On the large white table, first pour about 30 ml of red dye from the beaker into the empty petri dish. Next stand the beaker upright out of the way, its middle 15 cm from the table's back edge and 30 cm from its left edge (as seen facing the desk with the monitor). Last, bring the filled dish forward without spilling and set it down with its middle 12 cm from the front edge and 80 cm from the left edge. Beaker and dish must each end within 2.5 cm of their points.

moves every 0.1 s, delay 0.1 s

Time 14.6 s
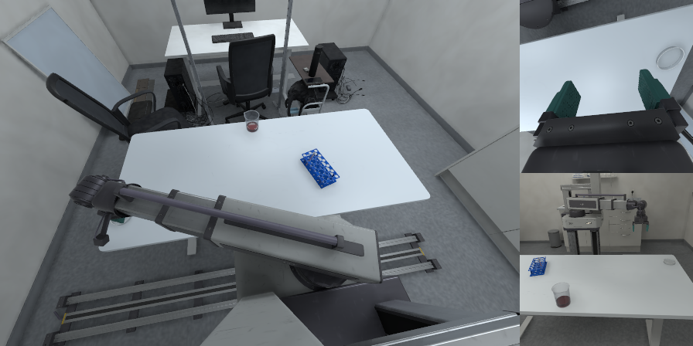C559 R395646293500600500401500484094e420598287

hold
R499500504500502501500
R499500510499505503500
R498500521497510506500
R497499534496515509500
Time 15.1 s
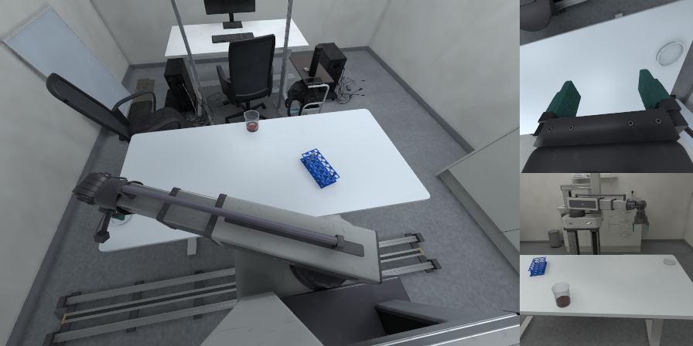C559 R395646296497600498401497489094e420598289

R497498545495520512500
R499496553495523514500
R502495558494525515500
R504493562494527515500
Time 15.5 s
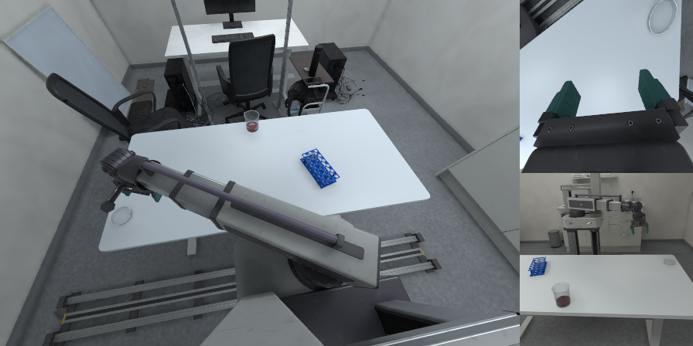C559 R394645315479598494404480519094e426598305

R507491562495527515500
R510490560495526515500
R513489560495525515500
R516489559495525515500
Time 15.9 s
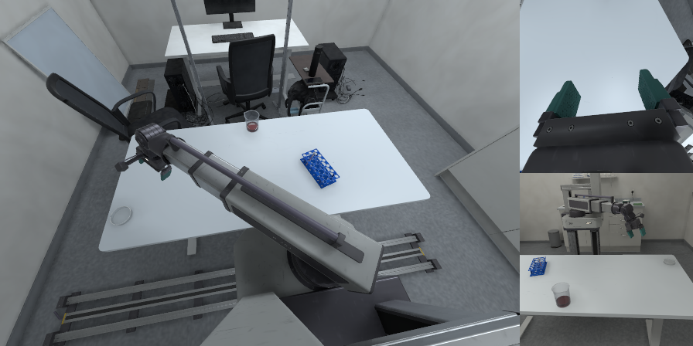C559 R397642341457590498425465556094e437598325

R519488559496525514500
R522487558496524514500
R525486557496523514500
R528486555496523514500
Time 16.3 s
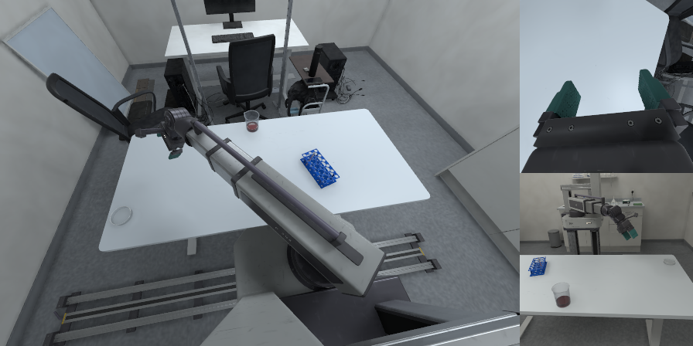C559 R405637366441580510457458580094e450598341

R531486554497523514500
R534485553497523514500
R536485551497522514500
R538485549497522514500
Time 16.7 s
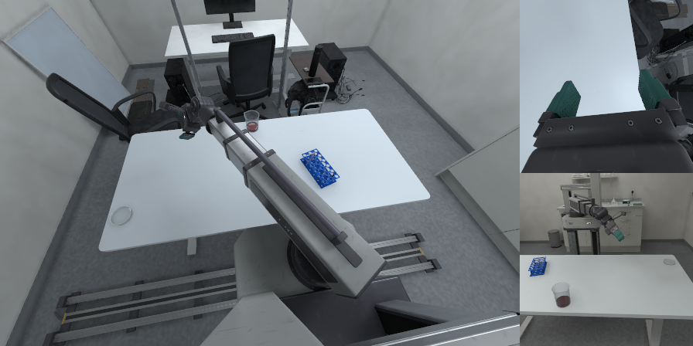C559 R418631388432568527494458591094e465598354

R541485547498522514500
R543485545498521514500
R545485543498520514500
R547485541498520514500
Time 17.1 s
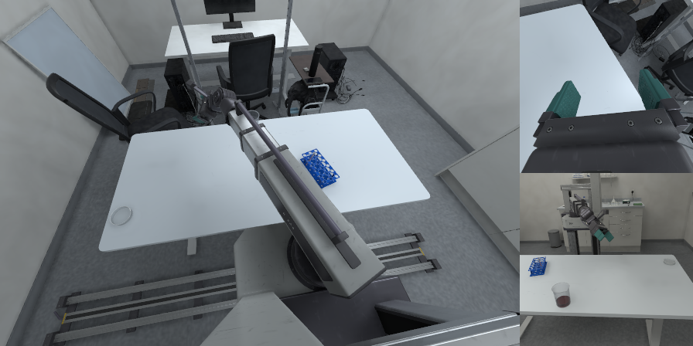C559 R436625408430556545530465589094e480598363

R549485539499520514500
R551485537499520514500
R553486535499519514500
R554486532500519514500
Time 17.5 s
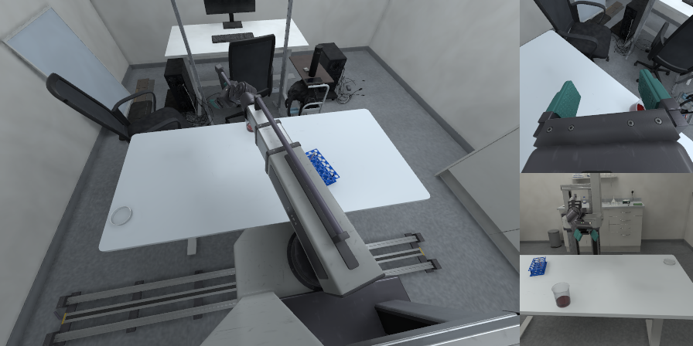C559 R457619424435543563559477577094e495598369

R555486529500519513500
R555487527501518513500
R552488523501516512500
R547490518501514511500
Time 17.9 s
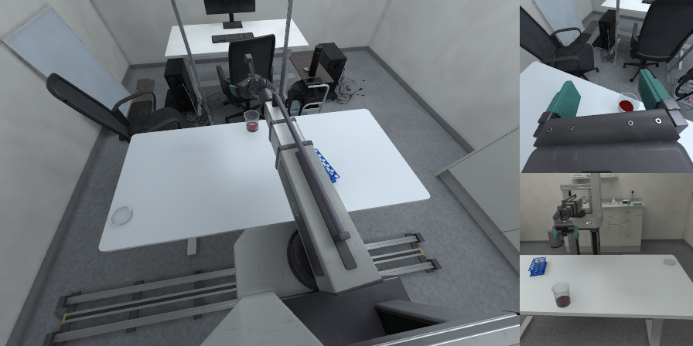C559 R480613437446532578580491559094e510598373

R536492513501512508500
R524495509501508506500
R513497505501504503500
hold
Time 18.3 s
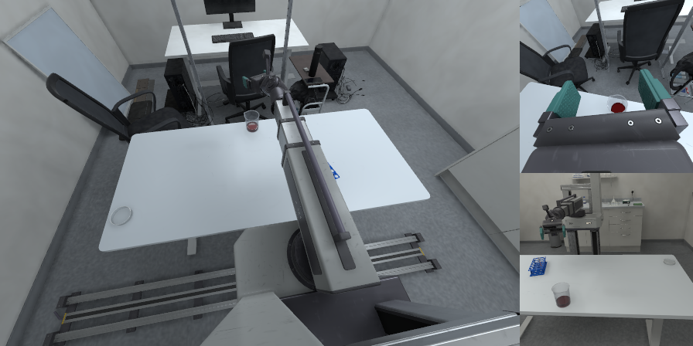C559 R493610442455526585588500547094e519598375

R501500500500501500500
hold
hold
hold
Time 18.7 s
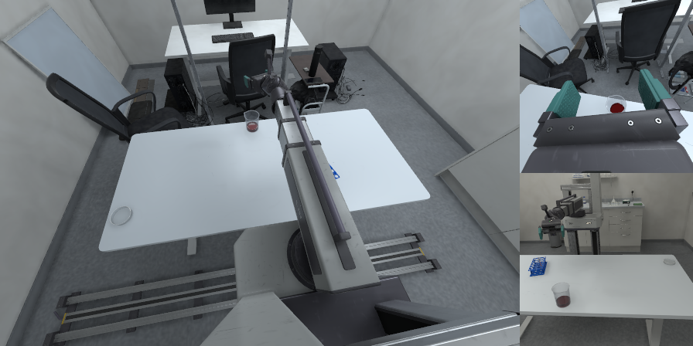C559 R494610442456526586589500546094e519598375

R500501500
R500504500e500504500
R500508500e500509500
R500513500e500513500
R500516500e500517500
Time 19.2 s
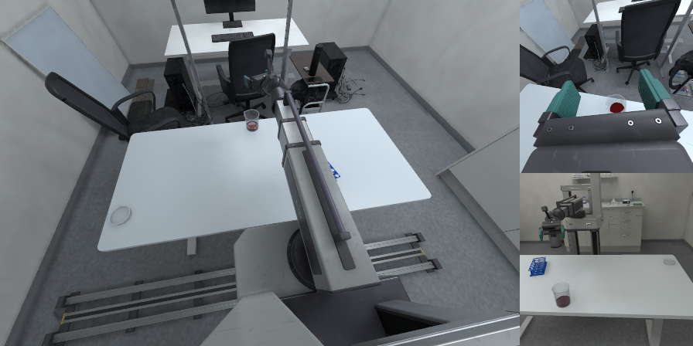C559 R494610442456526586589500546094e519597375

R500520500e500520500
R500524500e500522500
R500527500e500523500
R500529500e500523501
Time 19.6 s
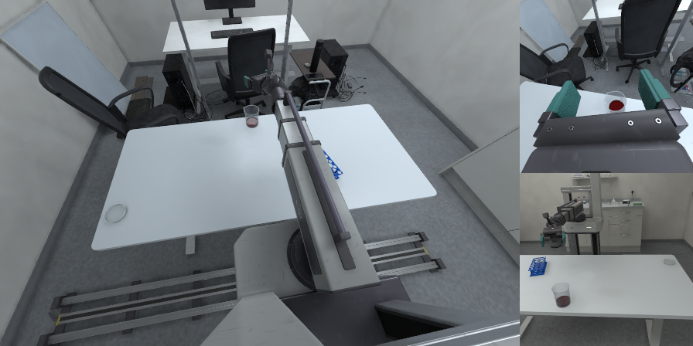C559 R494610442456526586589500546094e519598375

R500528500e500523500
R500525500e500522500
R500526500e500522500
R500526500e500523500
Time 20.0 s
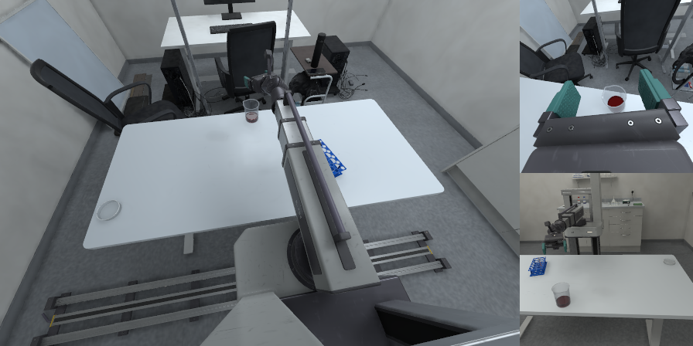C559 R494611442456527585589500546094e519596375

R500525500e500522500
R500525500e500522500
R500525500e500522500
R500526500e500523500
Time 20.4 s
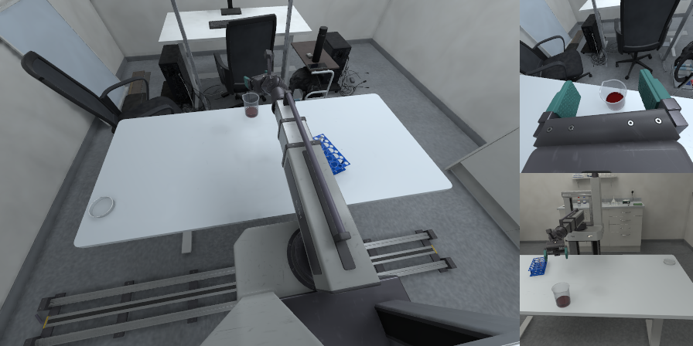C559 R494611442456528585589500546094e519596375

R500526500e500522500
R500526500e500523500
R500526500e500523500
R500526500e500523500
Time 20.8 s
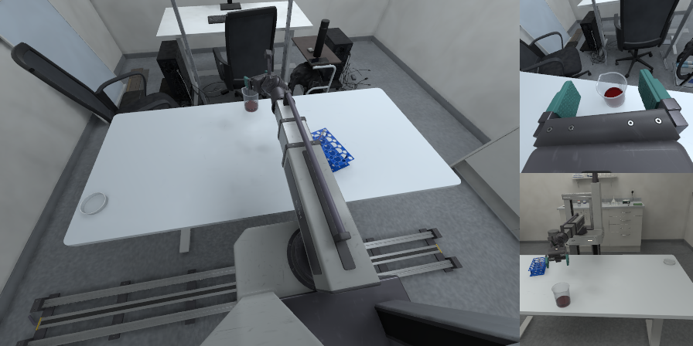C559 R494611442456528585589500546094e519598375

R500526500e500523500
R500525500e500523500
R500526500e500523500
R500526500e500523500
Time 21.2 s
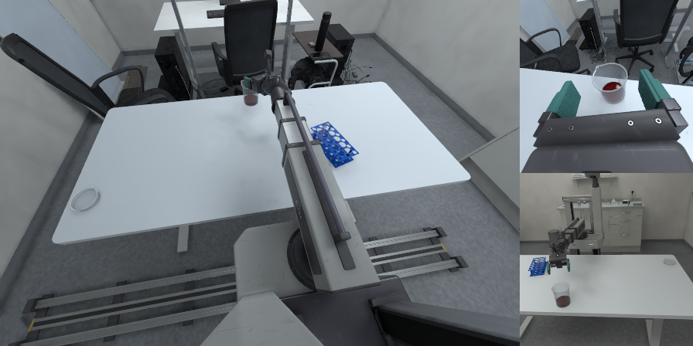C559 R494611442456528585589500546094e519596375

R500526500e500523500
R500526500e500523500
R500525500e500523500
R500525500e500523500
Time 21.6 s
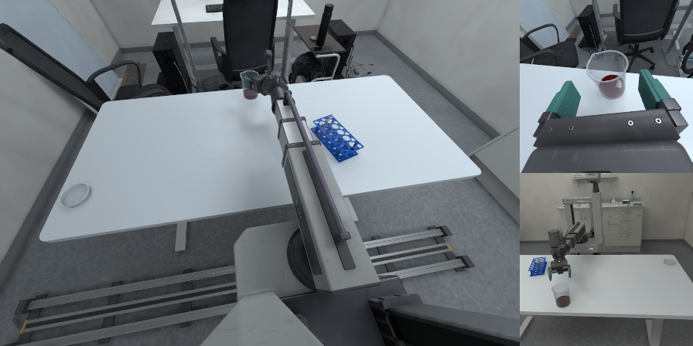C559 R494611442456528585589500546094e519596375

R500526500e500523500
R500526500e500523500
R500524500e500522500
R500521500e500523499
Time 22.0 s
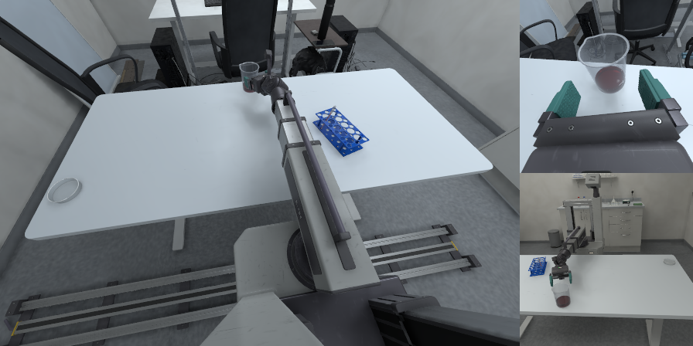C559 R494611442456528585589500546094e519596375

R500517500e500520499
R500513500e500514499
R500507500e500508500
R500503500e500503500
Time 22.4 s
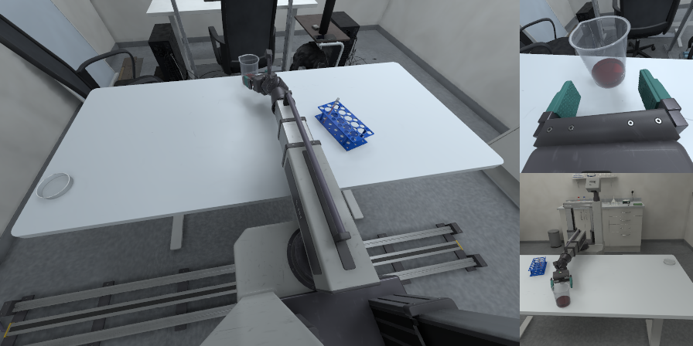C559 R494610442456526586589500546094e519597375

hold
hold
R498500504
R495500508
R491500515
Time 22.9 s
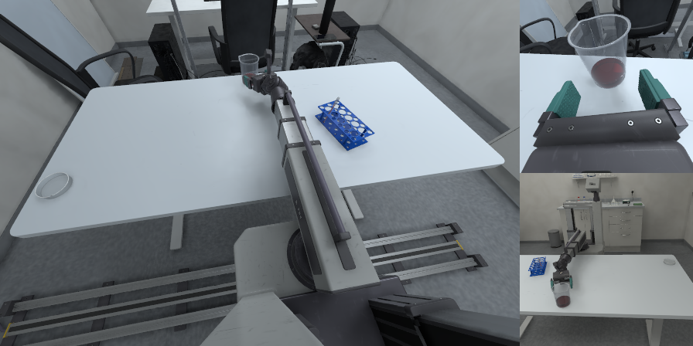C559 R494610442456526586589500546094e519598376

R489500520
R488500523
R488500523
R490499520
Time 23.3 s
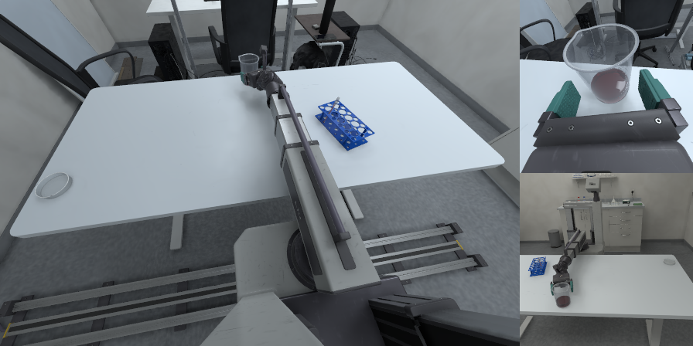C559 R489610450456526586589500546094e515598383

R491499517
R494500512
R496500508
R498500504
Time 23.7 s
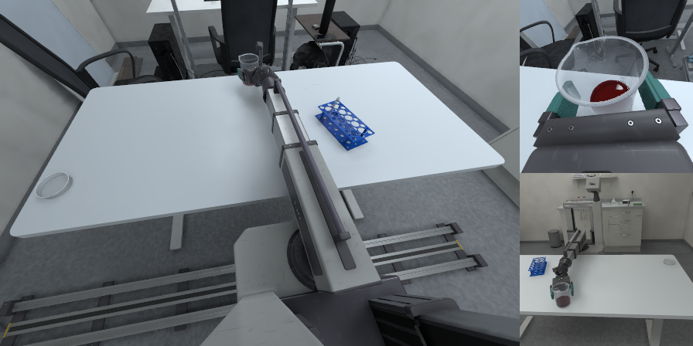C559 R486610458456526586589500546094e512598391

hold
hold
hold
R500499500501500500492
hold
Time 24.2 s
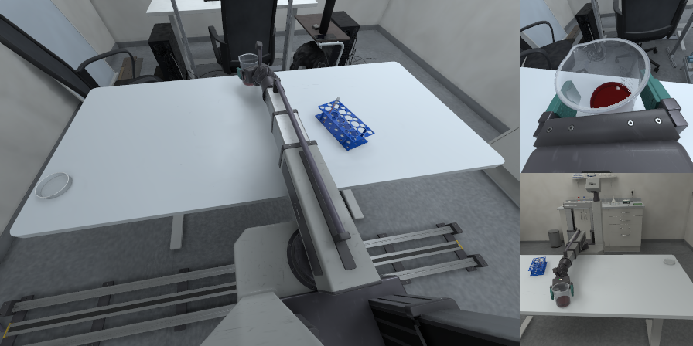C559 R485610459456526586589500546094e511598392

hold
hold
R500501500500500500492
R500501500500500500492
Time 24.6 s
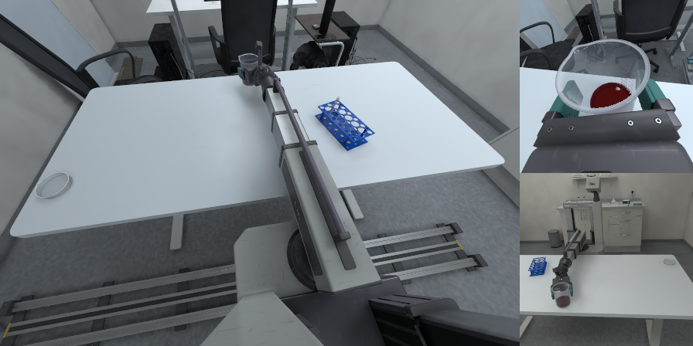C559 R485610459456526586589500546082e511598392

R500501500500500500492
hold
hold
hold
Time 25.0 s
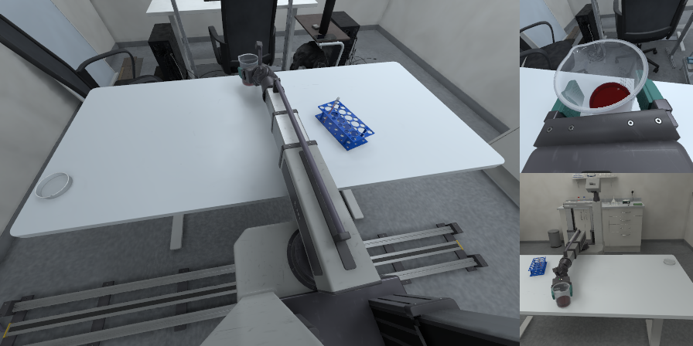C559 R485610459456526586589500546081e511598392

R500499500
R500494500e501494500
R500486500e501486500
R500478500e501480500
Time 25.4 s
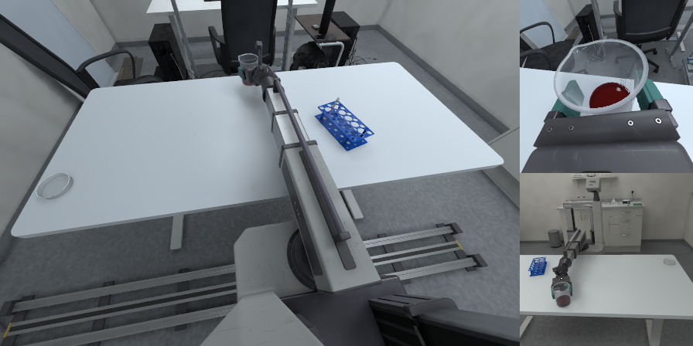C559 R485610458456526586589500546081e511598392

R500472500e501477499
R500469500e501477499
R500471499e501477499
R500474500e501477500
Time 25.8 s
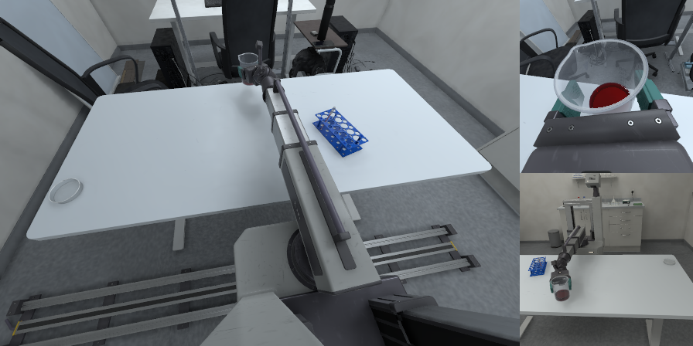C559 R485609459455524586589500546081e511599392

R500475500e500477500
R500474500e501478500
R500473500e501477500
R500474500e501478500
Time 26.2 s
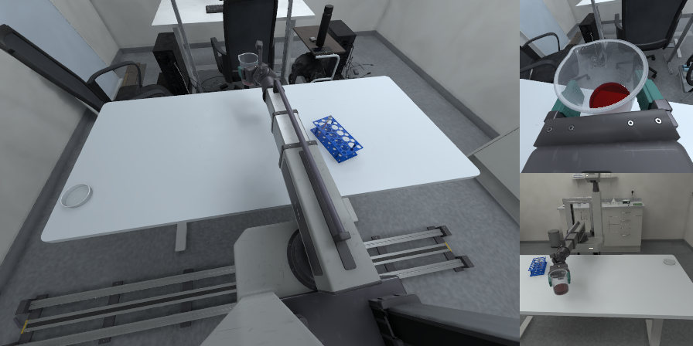C559 R485609458455524586589500546081e511599392

R500476500e500477500
R500481500e500478501
R500489500e500486501
hold
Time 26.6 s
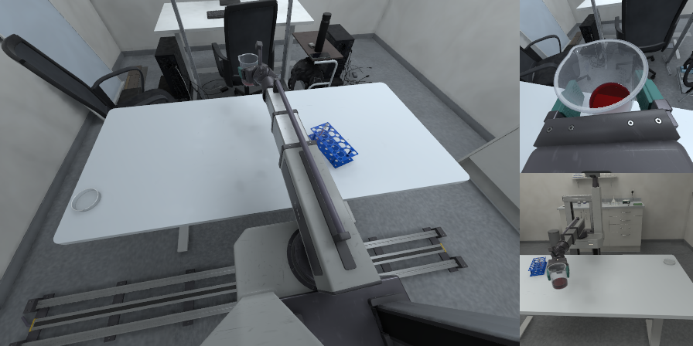C559 R485610459456526586589500546081e511599392

hold
R500500500
B500505500
B500513500
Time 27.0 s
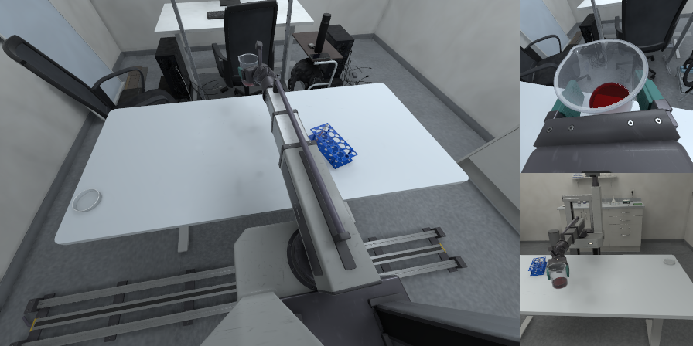C559 R485610459456526586589500546081e511598392

B500524499
B500533499
B500542499
B500549499
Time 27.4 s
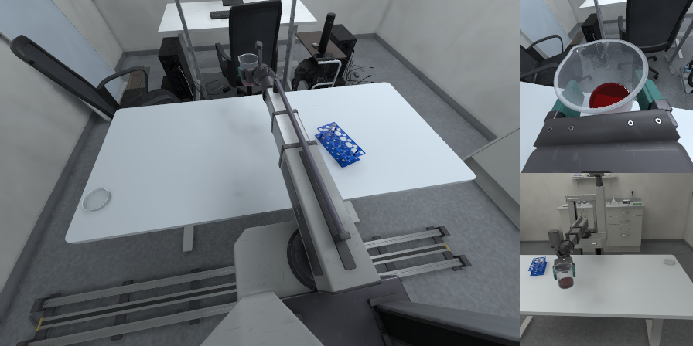C559 R485610459456526586589500546081e513598392

B500556499
B500562499
B499566499
B499569499
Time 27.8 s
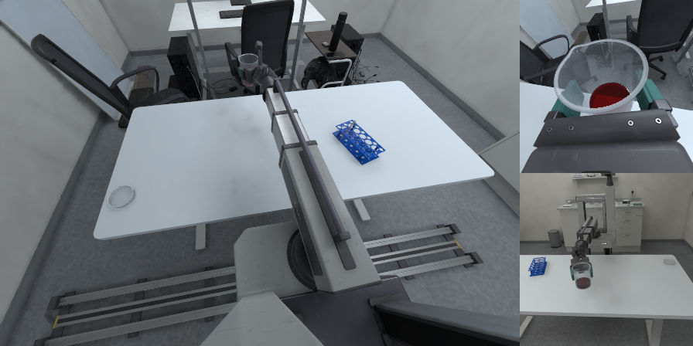C559 R485610459456526586589500546081e515598392

B500571498
B500570498
B499569498
B499567499
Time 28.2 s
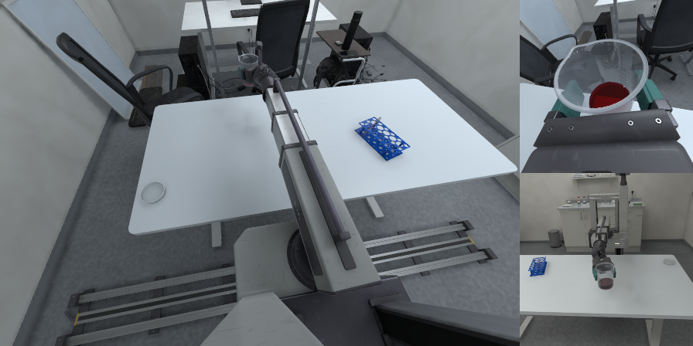C559 R485610459456526586589500546081e515598392

B499564499
B499558499
B500551499
B500544499
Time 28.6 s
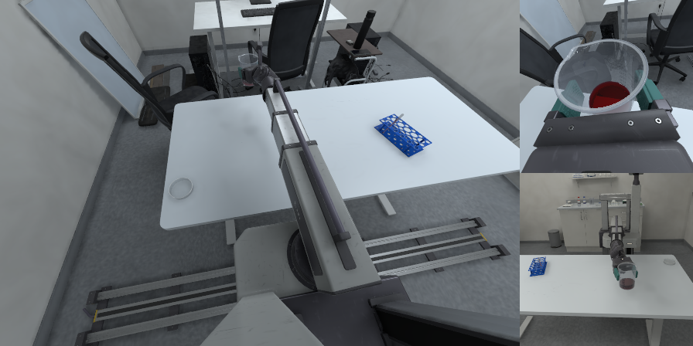C559 R485610459456526586589500546081e514598392

B499536499
B499527499
B500517500
B500507500
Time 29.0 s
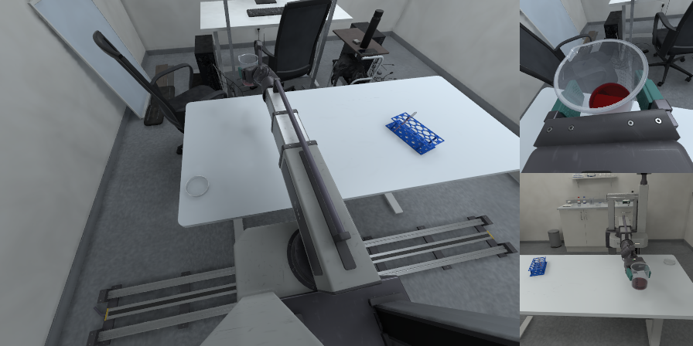C559 R485610459456526586589500546081e513598392

hold
hold
hold
hold
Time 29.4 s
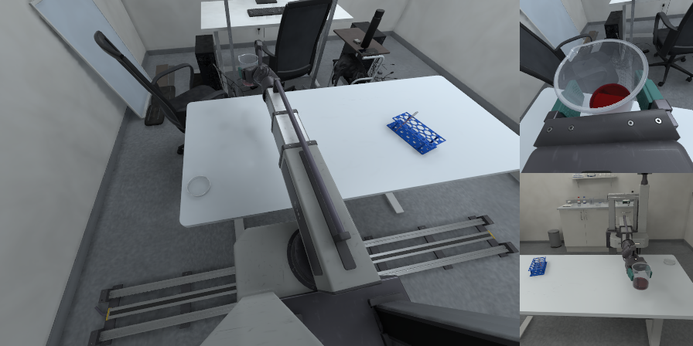C559 R485610458456526586589500546081e511598392

hold
R496500496500498500500
R490501491500495499500
R482502483499491498500
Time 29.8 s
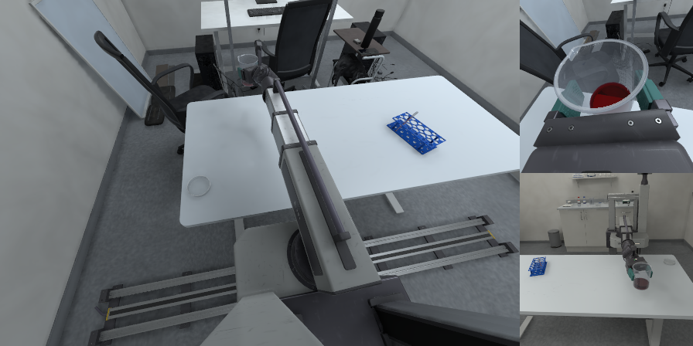C559 R485610458455526585588500547081e511598391

R476504476499488497500
R471505470498485496500
R468507465498483495500
R468508461498481494500
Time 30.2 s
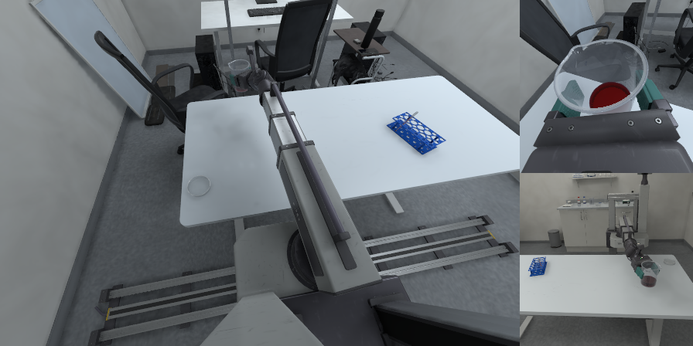C559 R473612447441530575578496563081e508598386

R470508459499481493500
R471509458499481493500
R473509458500481493500
R475509458500481492500
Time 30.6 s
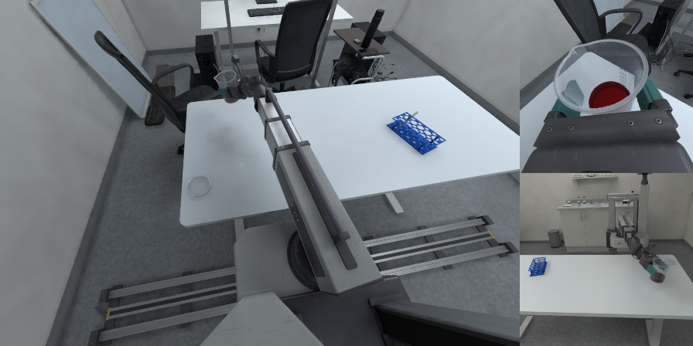C559 R461616429426537557558490581081e504598378

R477510457501481492500
R480510458501482492500
R481510458502482492500
R483510458503481491500
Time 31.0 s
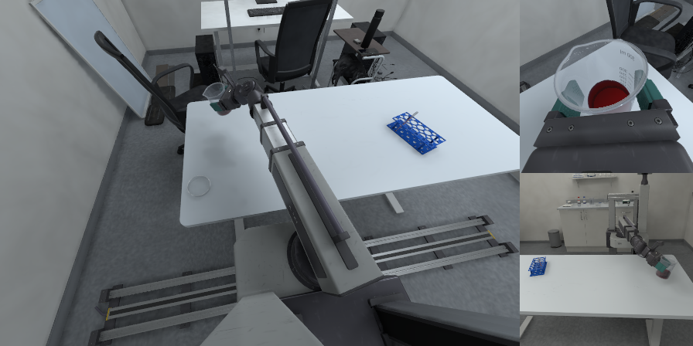C559 R452619412419545537533483593081e500598371

R485510459503482492500
R487510460503482492500
R489510461504482492500
R490510462505482492500
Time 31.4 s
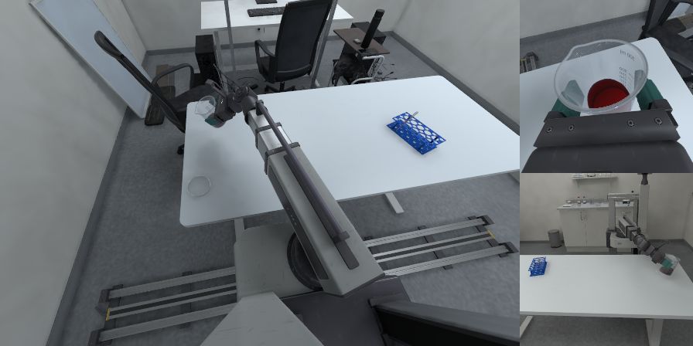C559 R446623394417553518506476597081e496598363

R491509463505482492500
R492509464506482492500
R494509465507482493500
R495509466507482493500
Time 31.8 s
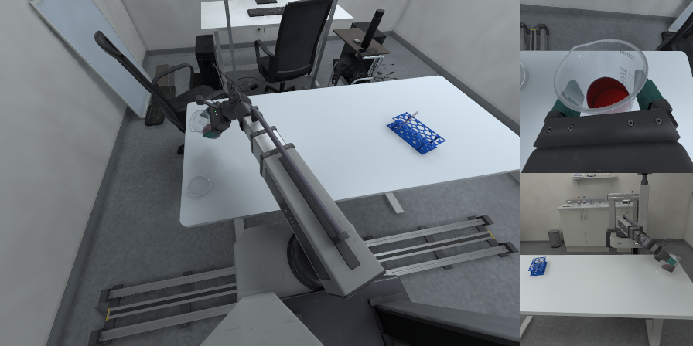C559 R442627379421561502478468592081e492598356

R495509468507483494500
R495508470508483494500
R496507471508483495500
R497507472508483495500
